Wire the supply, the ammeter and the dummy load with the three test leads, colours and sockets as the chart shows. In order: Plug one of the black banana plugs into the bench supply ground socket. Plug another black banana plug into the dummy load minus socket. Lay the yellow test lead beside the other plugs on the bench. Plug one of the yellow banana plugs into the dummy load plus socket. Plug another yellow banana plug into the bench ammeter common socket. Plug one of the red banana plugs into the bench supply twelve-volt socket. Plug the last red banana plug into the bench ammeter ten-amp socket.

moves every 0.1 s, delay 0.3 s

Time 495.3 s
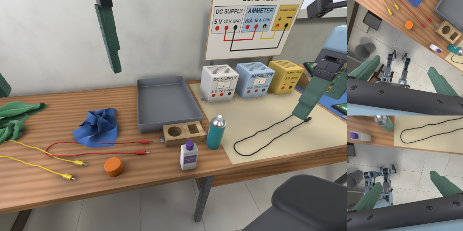C540 R566541309500600501586499550110e632503272 L466521294500600500586500551110e417502247 E470540

hold
B503498498
B509493491
B518486483
B526478475
B534472468
B539468463
B542466460
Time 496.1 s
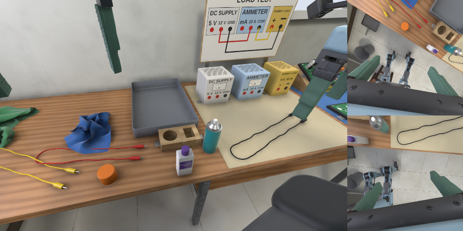C539 R566541309500600501586499550110e632503272 L466521294500600500586500551110e418502248 E470540

B543464458
B542465459
B539467462
B534472467
B528477473
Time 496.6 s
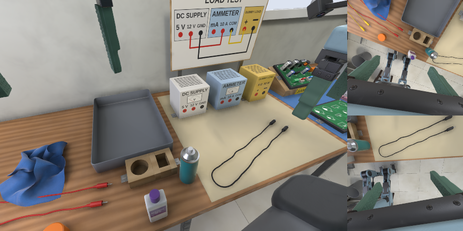C540 R566541309500600501586499550110e632503271 L466521294500600500586500551110e417502247 E470540

B521483480
B512490488
hold
hold
hold
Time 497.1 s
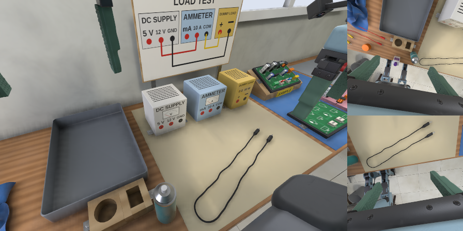C540 R566542309500600501586500550110e631503271 L466522294500600499586501551110e417502246 E470540

hold
hold
hold
hold
R501505503501503500496
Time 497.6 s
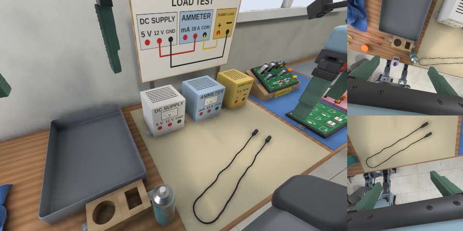C540 R566541309500600501586499550110e632503271 L466521294500600500586500551110e417502247 E470540

R502511509502507501485
R503520517504513502500
R504528524506519502485
R505535530508524502500
R507540534509527502484
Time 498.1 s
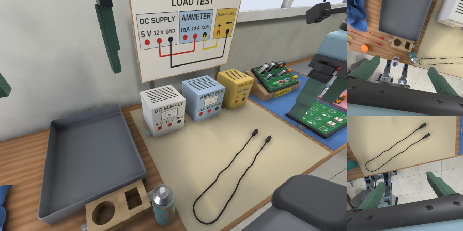C540 R567546313499600504591499541095e633505272 L466521294500600500586500551110e417502247 E470540

R508542536510528501500
R509542536510529500485
R510542536510529499500
R510543536510529498487
R510542535510529497500
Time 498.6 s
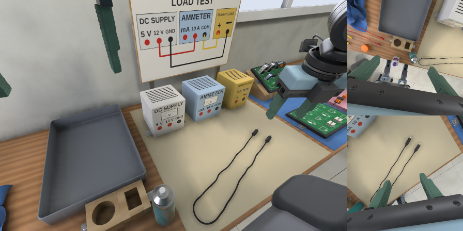C540 R571567331502598520600499493051e632507276 L466521294500600500586500551110e417502247 E470540

R511541535510529496494
R510537531509526496500
R509532526507522496500
R507522519505516496500
R505513513503510497500
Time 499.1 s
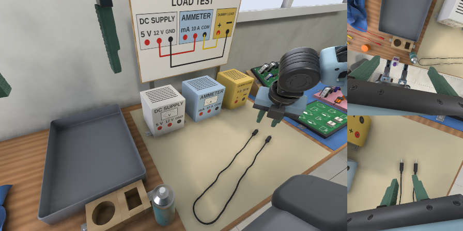C540 R576588349521593530583500444032e626514293 L466521294500600500586500551110e417502247 E470540

R502505506
R500502502501501500500
hold
hold
R499509499500501500495
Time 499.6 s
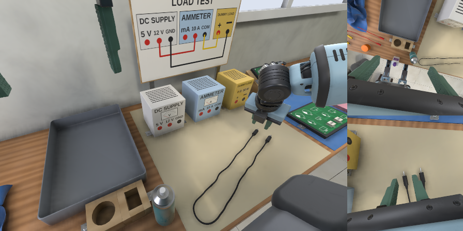C540 R578595356529591531573500431032e622516300 L466521294500600500586500551110e417502247 E470540

R497518499500501500494
R497522500
R498521500
R500517499
R500511500
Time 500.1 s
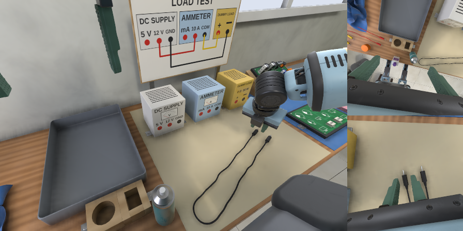C540 R577601355530591530572500431026e620518303 L466521294500600500586500551110e417502247 E470540

R500505500
hold
hold
R499501500499501500494
R499500501499501500474
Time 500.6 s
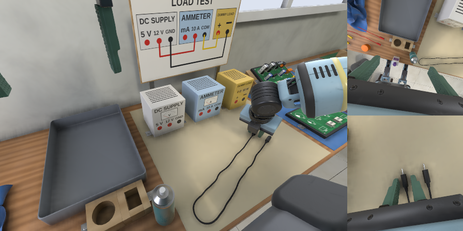C539 R577606356530590531572500431026e619520304 L466521294500600500586500551110e417502247 E470540

hold
hold
hold
R500499500
R500495500500499500500
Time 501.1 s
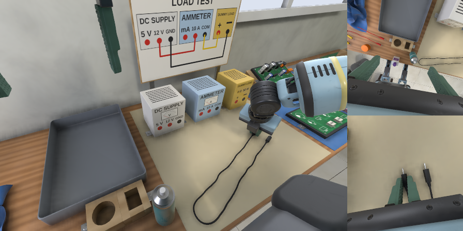C540 R576606356530591530571500430011e618519305 L466521294500600500586500551110e417502247 E470540

R499489500500498500500
R493479500500495500500
R485470499500490500500
R471467499500482500500
R459471498500475500500
R448481497500471501500
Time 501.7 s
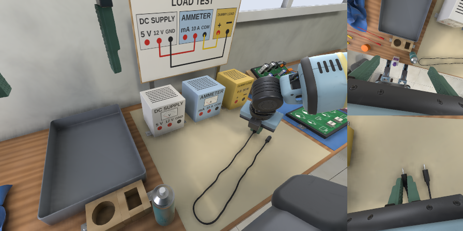C540 R574599355528591532575500434011e619516302 L466521294500600500586500551110e417502247 E470540

R440491496500470501500
R436497495500470501500
R434500495500470501500
R435502495500470501500
R437504494500469501500
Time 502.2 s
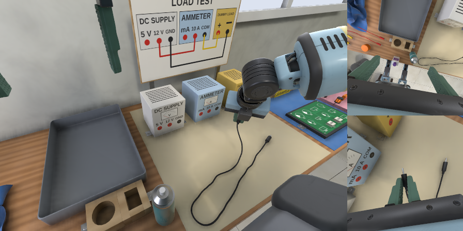C540 R549589354510590541597500477011e607506307 L466521294500600500586500551110e417502247 E470540

R443511494500471501500
R452517495500474501500e474512518
R467518497500481501500e484517515
R481515499500488501500e491513510
R492508500500494500500
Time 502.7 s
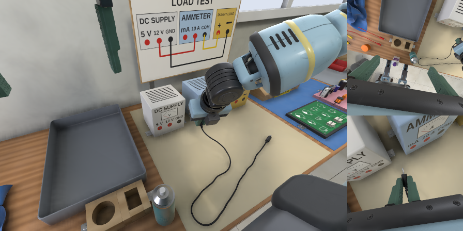C540 R516592350487591540595499531011e588504317 L466521294500600500586500551110e417502247 E470540

hold
R500501500
hold
R500500501
R500501506
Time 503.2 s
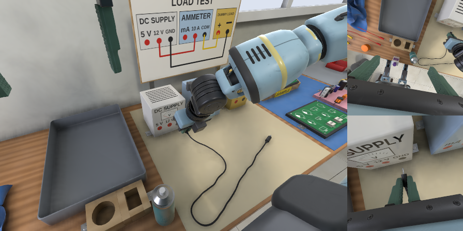C540 R509597349481591538589500546011e585508319 L466521294500600500586500551110e417502247 E470540

R499502511
R498502512
R497501510e500508504
R496500509e503510504
R497501508e501510504
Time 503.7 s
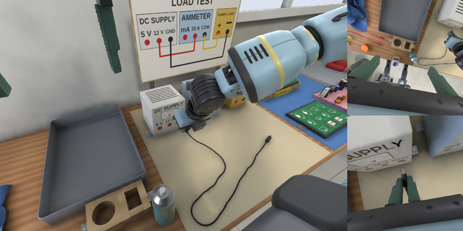C540 R508598352481591537589500546011e584508320 L466521294500600500586500551110e417502247 E470540

R498500505e500505502
Re499502501
R500500503
hold
R500500503
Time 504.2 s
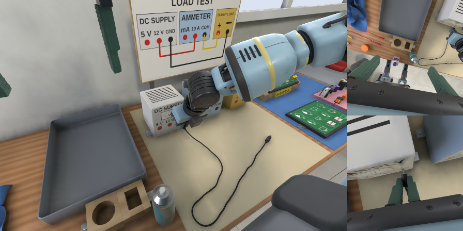C539 R507598355481591537589500546011e584512322 L466521294500600500586500551110e417502247 E470540

R498500507
R496500512
R494500514
R494500515
R495501515
R496501512
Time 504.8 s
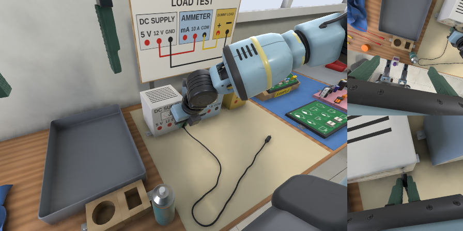C539 R506598357481592536589500546011e582512323 L466521294500600500586500551110e417502248 E470540

hold
hold
R497501509
R498500507503500502508
R499500504
R500500500502500501514
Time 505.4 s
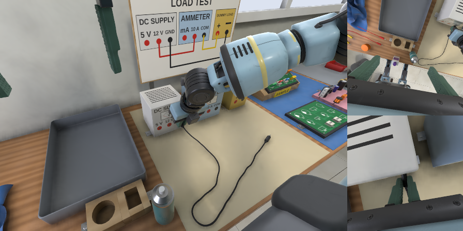C539 R505598358482592536589500546011e582512323 L466521294500600500586500551110e417502248 E470540

hold
R501500499
hold
R501498499500500500505
R501493498
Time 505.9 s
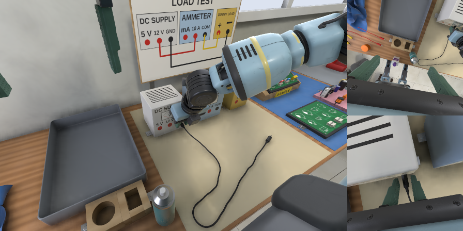C540 R505598358480591538589500546026e583512322 L466521294500600500586500551110e417502247 E470540

R503486496500501500500
R512481489500506500500
R524481483500512500500
R542487483500520500500
R557494486500525500500
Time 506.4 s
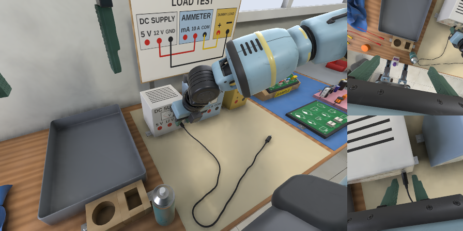C540 R508592355482591538590500543031e586509320 L466521294500600500586500551110e417502247 E470540

R565499489499528500500
R567501491499528499500
R568501492500528499500
R567501492500528499500
R559501493500525499500
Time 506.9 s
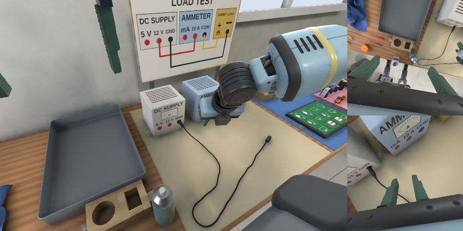C540 R537589349499591542600501500031e609513310 L466521294500600500586500551110e417502247 E470540

R550501494499521499500
R546501494499519499500
R549506497500522499500e518583477
R551512499500525499500e511571475
R544517502499522498500
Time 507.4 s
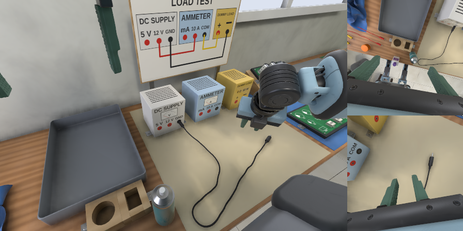C540 R568589345517591538591501458031e630541296 L466521294500600500586500551110e417502247 E470540

R528518505500516498500
R514513505500509498500
hold
hold
hold
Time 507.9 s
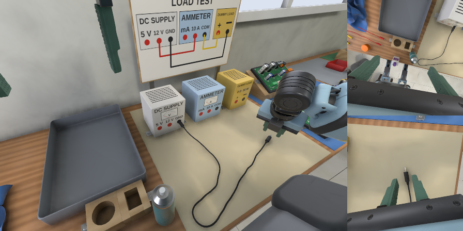C540 R585596347529591531573500431031e633562288 L466521294500600500586500551110e417502247 E470540

R500507501500500500496
R501515501500501500494
R501520501
R501521501
R500516500
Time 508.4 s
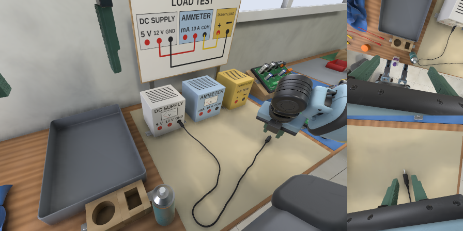C540 R586599347530591530572500431025e633562288 L466521294500600500586500551110e417502247 E470540

R500510500
hold
R500502500
hold
hold
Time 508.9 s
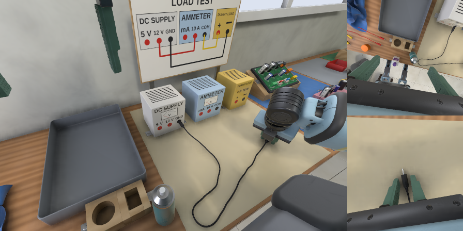C539 R586606347530590531572500430025e633564287 L466521294500600500586500551110e417502247 E470540

R500501500500500500495
R499501499500500500475
hold
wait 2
R500500499
R500496499
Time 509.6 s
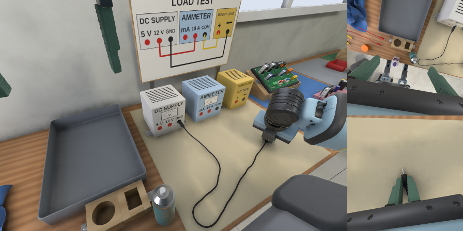C540 R585606347530590531572500430011e633564287 L466521294500600500586500551110e417502247 E470540

R500490501499499500500
R500481505500494501500
R499474510500489501500
R499471517500482500500
R498471525500476499500
R497479532500472500500
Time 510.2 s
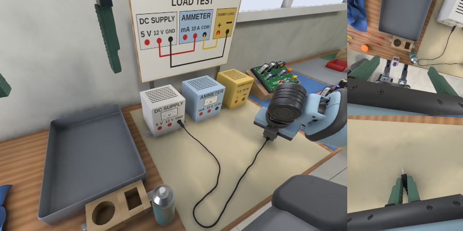C540 R585600348527591532576501435011e633563287 L466521294500600500586500551110e417502247 E470540

R497487536500470500500
R497494539501469500500
R496499541501469501500
R496504541500469501500
R496509538500470500500
